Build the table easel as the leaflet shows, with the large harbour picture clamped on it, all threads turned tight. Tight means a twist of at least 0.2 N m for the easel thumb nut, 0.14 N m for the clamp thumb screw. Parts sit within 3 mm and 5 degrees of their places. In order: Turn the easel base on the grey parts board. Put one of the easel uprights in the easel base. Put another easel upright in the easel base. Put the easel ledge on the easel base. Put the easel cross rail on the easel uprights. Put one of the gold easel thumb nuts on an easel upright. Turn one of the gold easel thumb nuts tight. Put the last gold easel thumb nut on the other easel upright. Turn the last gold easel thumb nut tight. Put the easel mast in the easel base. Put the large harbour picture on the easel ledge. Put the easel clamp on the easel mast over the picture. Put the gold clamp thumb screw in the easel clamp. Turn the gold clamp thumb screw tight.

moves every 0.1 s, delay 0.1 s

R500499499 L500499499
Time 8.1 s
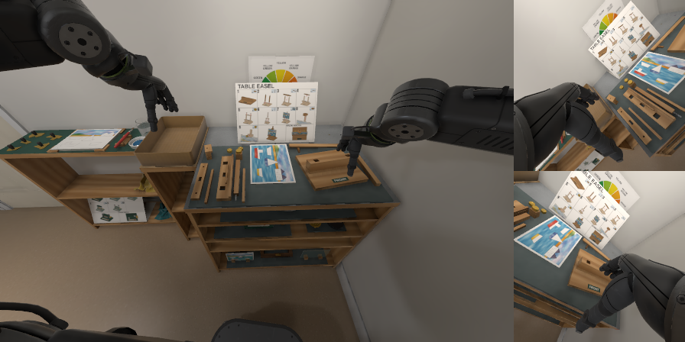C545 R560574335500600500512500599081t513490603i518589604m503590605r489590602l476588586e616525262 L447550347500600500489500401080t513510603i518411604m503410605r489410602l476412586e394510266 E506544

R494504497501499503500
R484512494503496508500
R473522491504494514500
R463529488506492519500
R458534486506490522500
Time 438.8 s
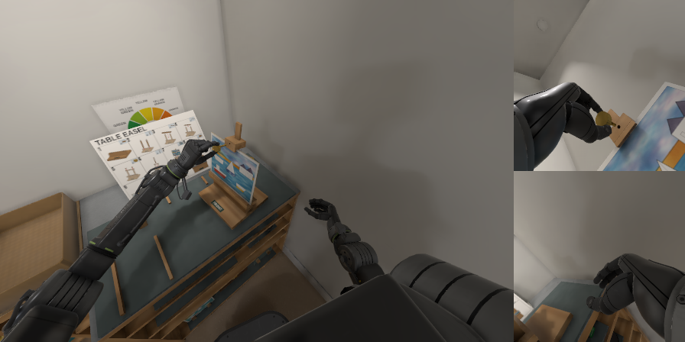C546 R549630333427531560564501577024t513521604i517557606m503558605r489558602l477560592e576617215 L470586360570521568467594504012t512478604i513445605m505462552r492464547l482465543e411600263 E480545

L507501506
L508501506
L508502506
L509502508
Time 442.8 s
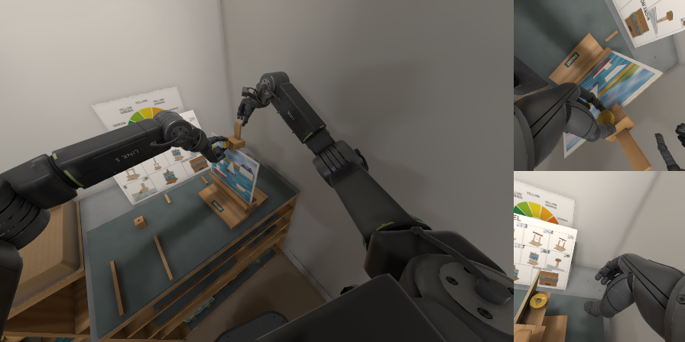C546 R489582399464593490463496593040t513513604i518565606m503566605r489566602l477568592e555571325 L476589366568525569518403517015t518481605i520445606m505462552r492464547l482465543e408555279 E480545

R500464456503475490500e522469503 L500499498458485457500t500502500i501499500
R500464456503475490500e520465502 L501498498453483451500t499505500i499494500m500501503r500500501l500500501
R500468458503477491500e515468502 L500498497451483449500t496504500i496494500m500501505r500501503l500501503
R499475462502479492500e512473500 L500498497451482448500t496502500i495495500r500503504l501502504
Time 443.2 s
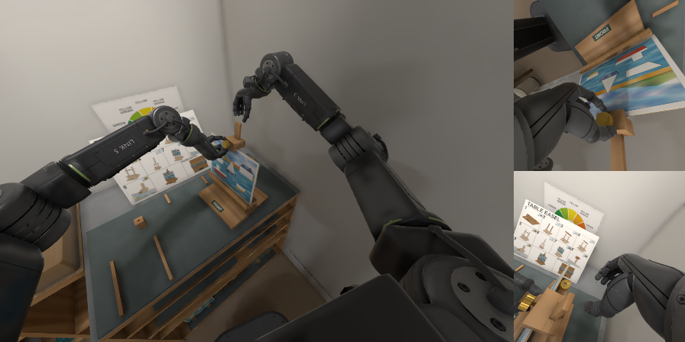C546 R489571386478597487440497580040t513513604i518565606m503566605r489566602l477568592e562561326 L476589366568526569470425558021t517485605i519440606m505463555r492465548l482466544e412562280 E480545

R498491470501485494500e510483499 L500498497450482447500t496500499m500500505r500501505l501501504
R497505479501490496500e509489499 L500499498450482447500t498499499i497499499m500500505l500500503
R497511488500495498500 L499499499450482447500i497499499r500500502l500500502
L499499499450482448500t499499500m500500503r500500502
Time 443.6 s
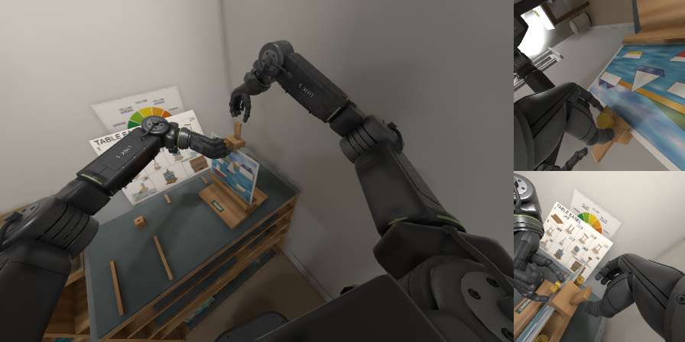C546 R489570378485598486430500571040t513513604i518565606m503566605r489566602l477568592e566557325 L477588366569525568431491572021t513485604i514438605m505463561r492466553l482467548e417573281 E480545

L499499498450482448500l500500501
L499500497450482448500i499500500r500500502l500500501
L498500497450482448500
L498500497451482449500t500498500i500502500
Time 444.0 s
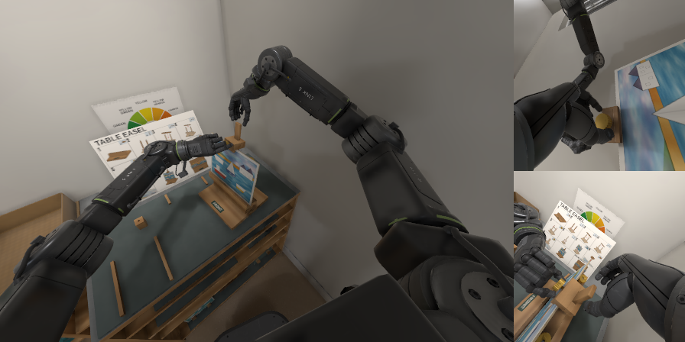C546 R488572378486598485429500571040t513513604i518565606m503566605r489566602l477568592e566557325 L477588366569525568435562543021t513484604i513437605m505463562r492466555l482467549e416587275 E480545

L499500498459485457500t500495500i500504500
L499500498470489468500i500504500
L500500498482493481500t500496500i500504500
Lt500496500i500504500
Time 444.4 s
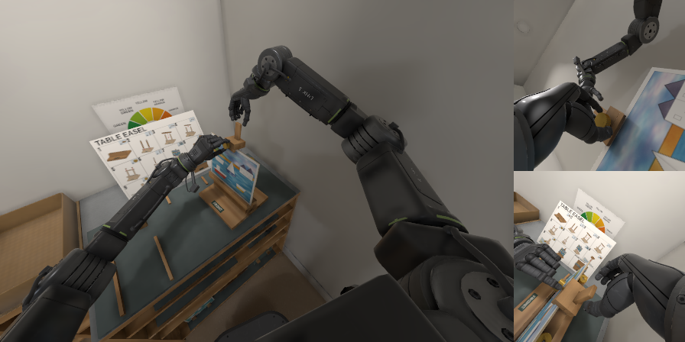C546 R488572378485598485429500571040t513513604i518565606m503566605r489566602l477568592e566557325 L476589366569525568462592505015t513480604i513441605m505463562r492466555l482467550e416598268 E480545

Lt500496500i500504500
Lt500499500i500501500
Lt501492498i501508498m500500499r500500499
Lt501484495i502516495m500500497r500500498l500500498
Lt502478492i503521492r500500497l501500498
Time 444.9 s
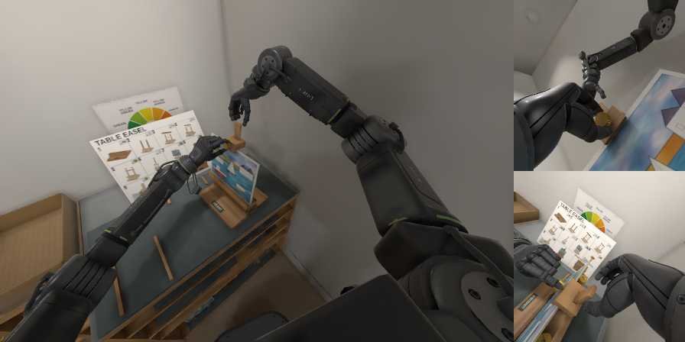C546 R488572378485598485429500571040t513513604i518565606m503566605r489566602l477568592e566557325 L476589366569525568465594502011t513477604i513444605m505463561r492466554l482467549e416599267 E480545

Lm500500497
Lt502479493i504521492m500500497r500500498l501500498
R499499497 Lr500500498
Lm500500497r500500498l500500498
